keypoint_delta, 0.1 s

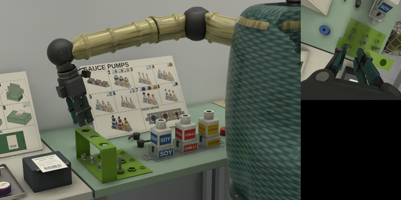R -228 497 1556, 22 97 13, 58 -2 -82, 28. Camera 660, 0 27 96, 100 1 0

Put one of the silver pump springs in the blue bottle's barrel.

R468529487506497505498500500
